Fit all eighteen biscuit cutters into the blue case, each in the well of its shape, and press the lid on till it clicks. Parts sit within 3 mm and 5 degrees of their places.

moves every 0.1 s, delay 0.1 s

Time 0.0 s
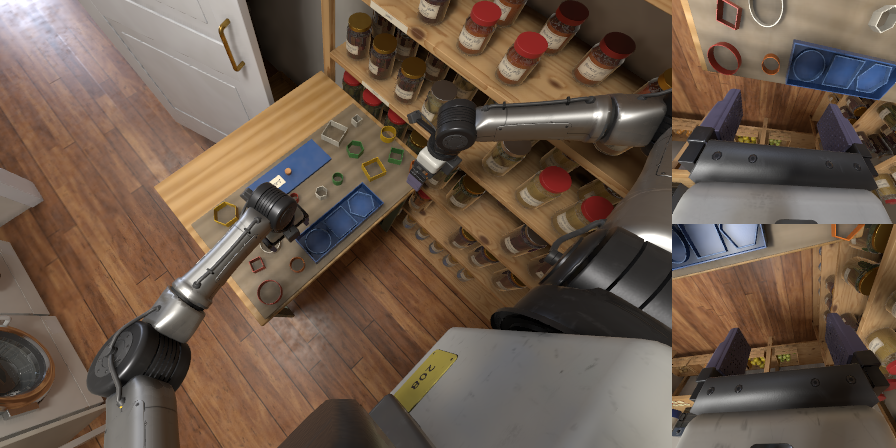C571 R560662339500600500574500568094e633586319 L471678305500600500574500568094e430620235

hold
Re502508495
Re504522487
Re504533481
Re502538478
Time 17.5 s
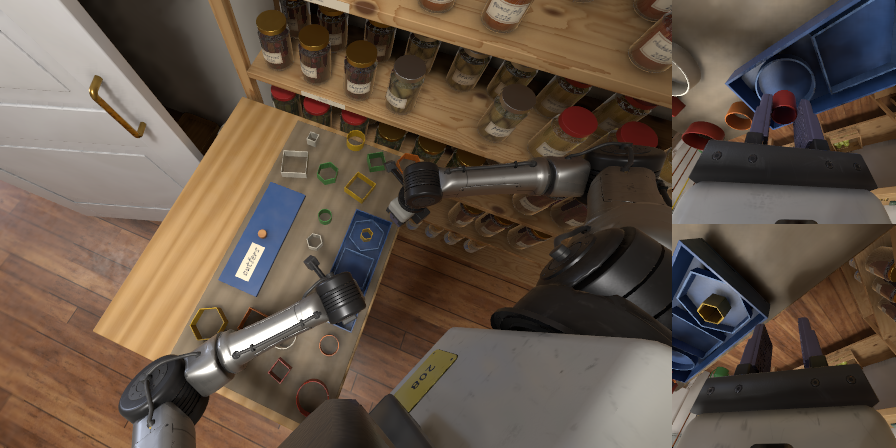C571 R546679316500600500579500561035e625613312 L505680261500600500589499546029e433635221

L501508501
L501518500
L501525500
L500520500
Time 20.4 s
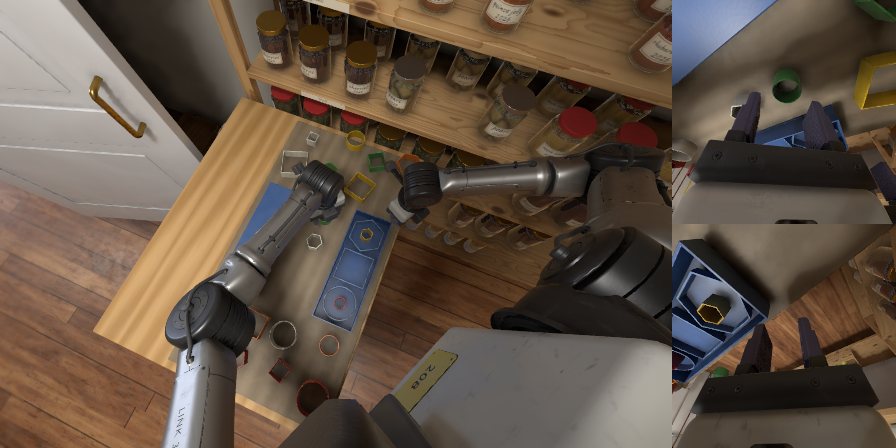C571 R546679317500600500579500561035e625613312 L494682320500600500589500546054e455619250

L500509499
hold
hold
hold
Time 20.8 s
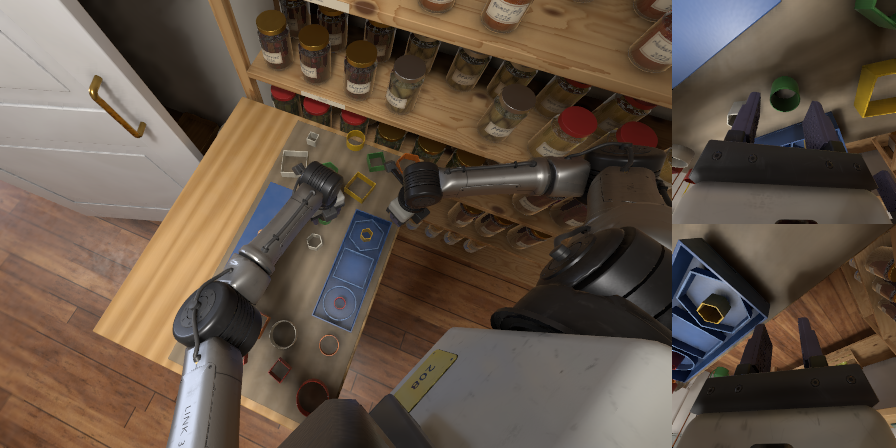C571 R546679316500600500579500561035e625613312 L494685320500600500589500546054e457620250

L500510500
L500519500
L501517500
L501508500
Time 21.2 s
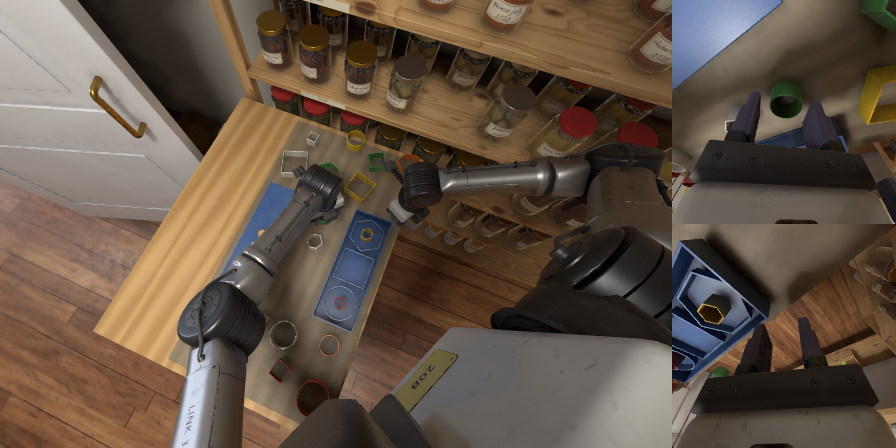C571 R546679316500600500579500561035e625613312 L494689320500600500589500546054e459621250

L500503501
hold
L500500500
L500499500500500500471
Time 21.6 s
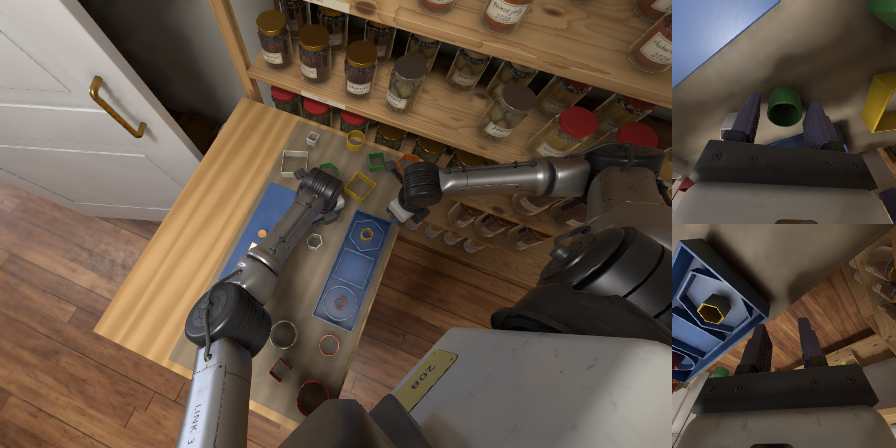C571 R546679316500600500579500561035e625613312 L495691321500600500589500546054e461622250

hold
L500500500
hold
hold
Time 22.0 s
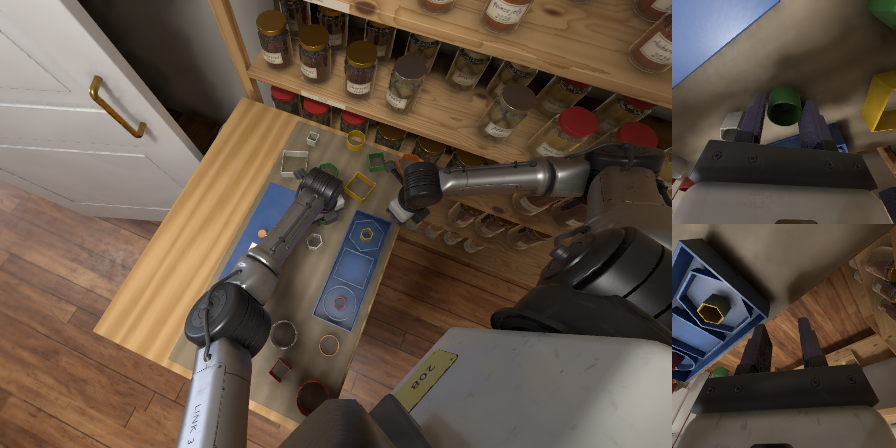C571 R546679316500600500579500561035e625613312 L495691321500600500589500546039e460622250

hold
R500500500500500500519 L500498500
L500490500e492494502
L500480499
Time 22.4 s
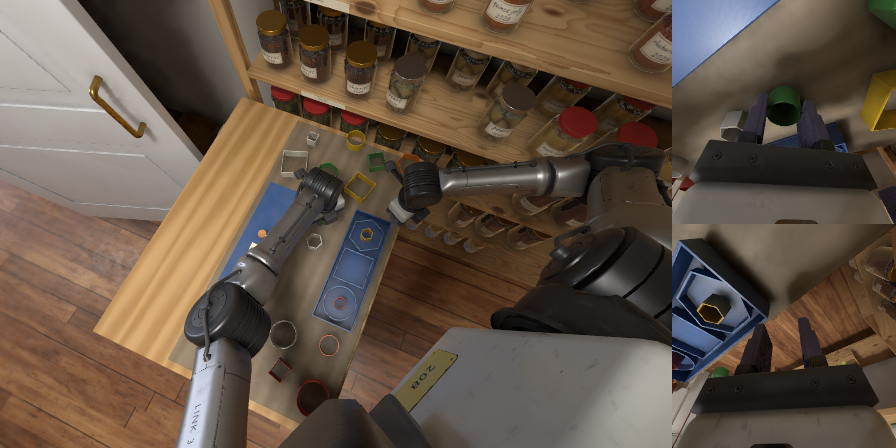C571 R546679316500600500579500561035e625613312 L495690320500600500589500546038e460621250

L501473492
L503472483
L505480469
R498500499500499500500 L507487458
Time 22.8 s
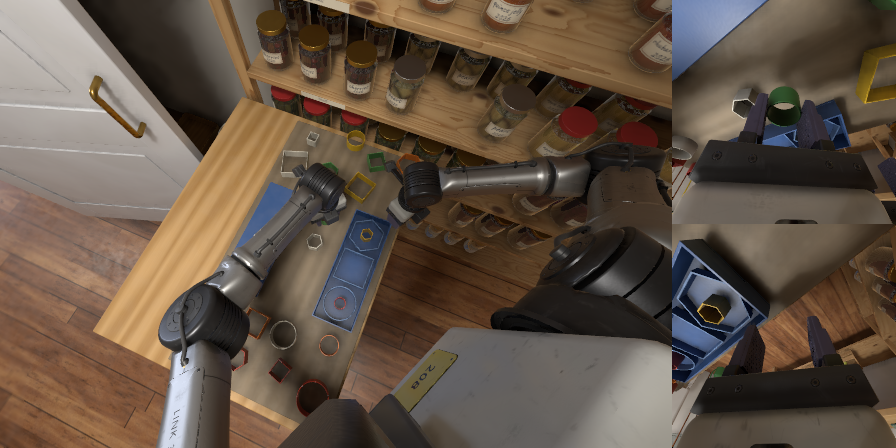C571 R546679317500600500579500561054e625613312 L496679315500600501589500546038e452619249

R489501497500494500500 L508495450
R478501494500489500500 L509499447e478513476
R466502491500487500500 L509501447e481512476
R458502490500486500500 L509501447e484513476
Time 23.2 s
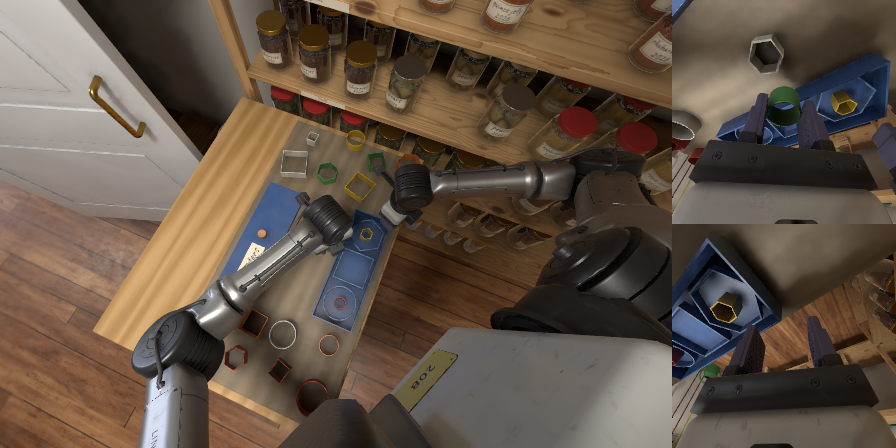C571 R540679315500600500572500570054e621617312 L499677295500600501589500546038e441625239

R452502489500486500500 L509501447
R451502488500487500500 L509501448
R450502488500487500500 L508501453
R451502488500486500500 L507501461
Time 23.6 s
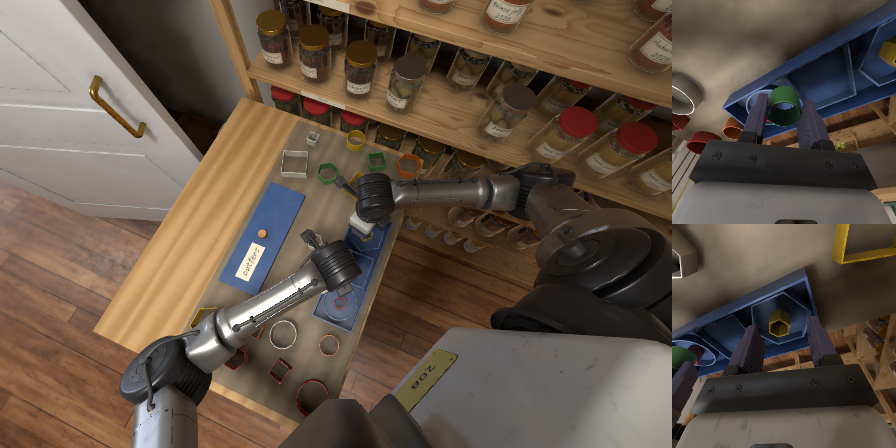C571 R519680310500600500556500583054e604631312 L503677272500600501589500546038e435630229

R451502488500486500500 L505500472
R452502488500486500500 L504501482
R457501489500487500500 L501506491
R463501491500487500500 L500510497
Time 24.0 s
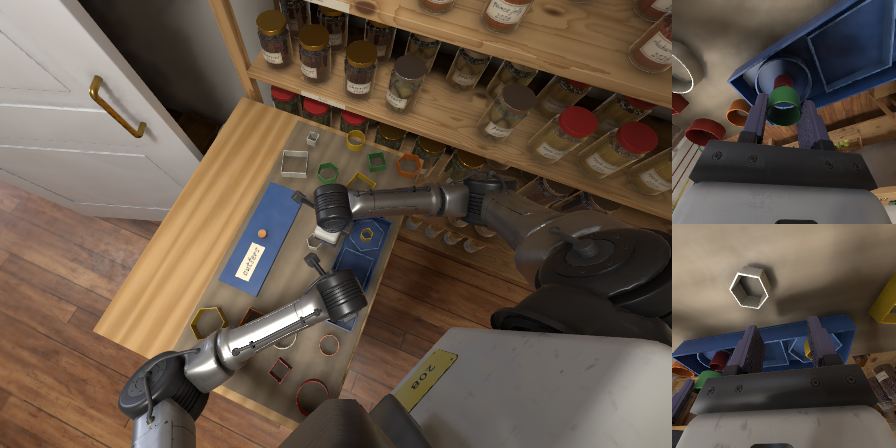C571 R498681304500600500538500593054e582639312 L505677262500600500589500546038e434634222

R473501494500489501500
R483501496500492501500 L501502500
R492506498
R497511500500499500500
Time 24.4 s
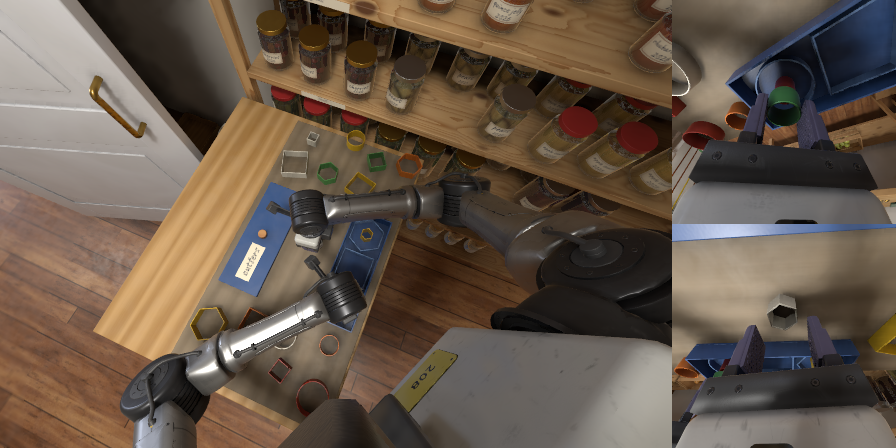C571 R488682302500600500524500597054e569641312 L505680261500600500589500546038e434635221

R500509500
hold
hold
hold
R500506500 L501504500
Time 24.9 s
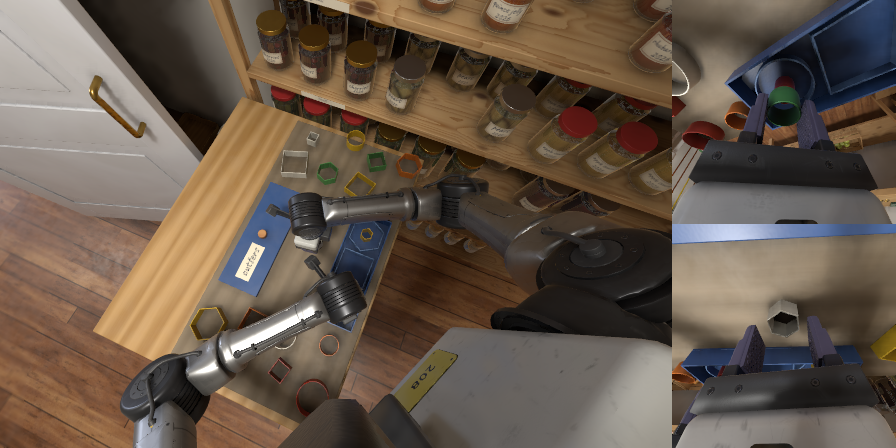C571 R488684302500600500524500597054e569642311 L505680261500600500589500546038e434635221

R500512500 L501508500e501500501
R500514499 L501517500e502502499
R499512499 L500523501
R500508500 L500520500
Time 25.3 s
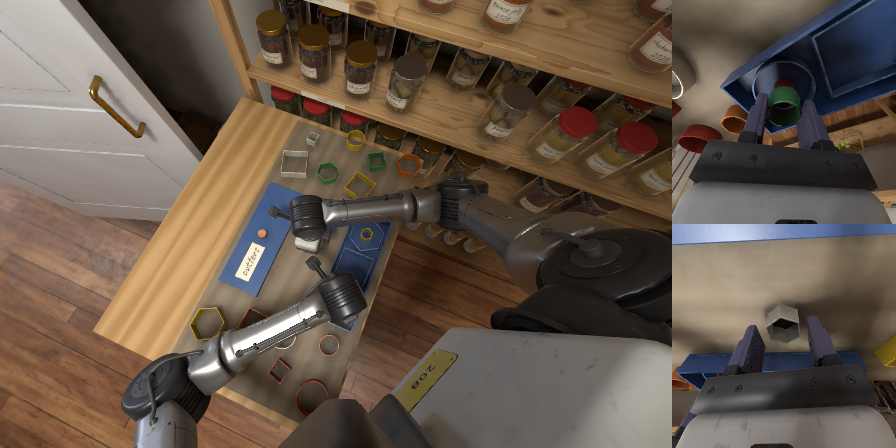C571 R488688302500600500524500597054e569642310 L505683261500600500589500546038e434635221

R500504500 L500511500
L499504500
hold
R500500500500501500471 L500500500500500500510
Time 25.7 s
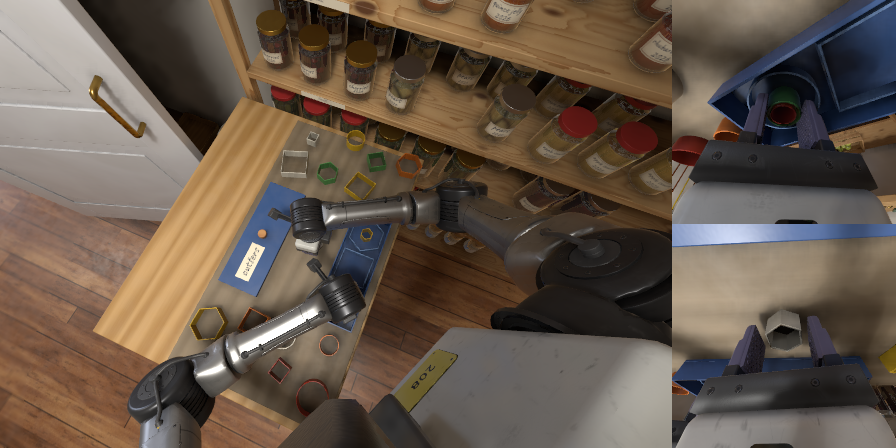C571 R487691302500600500524500597054e569643309 L505689261500600500589500546038e435637219

L500500500500500500506
R500500500500500500500
hold
hold
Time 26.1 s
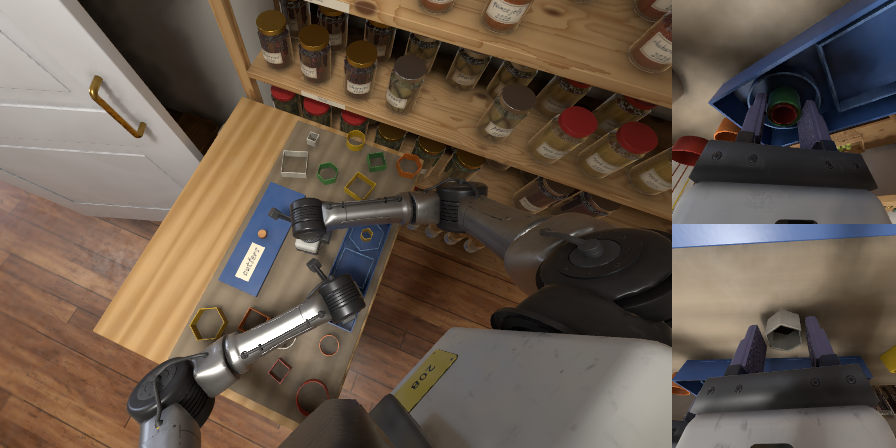C571 R487691302500600500524500597046e569643309 L505689261500600500589500546045e435637219

hold
hold
hold
R501498500 L500498500
R501489500 L500487500
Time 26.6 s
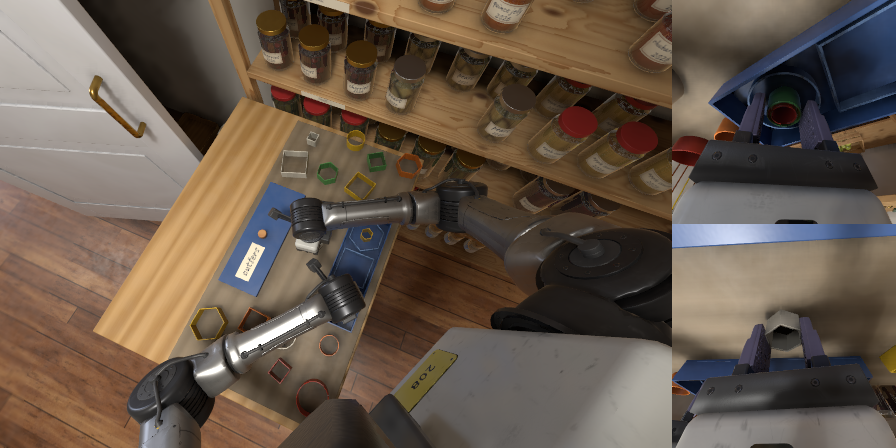C571 R487691302500600500524500597038e569643309 L505689261500600500589500546044e435637219

R502480500500499500500 L500476498500501500500
R508474502500496500500 L497480490500504500500
R519473503500492500500 L494491480500508500519
R532479504500489500500 L491498468500510500500e482495487
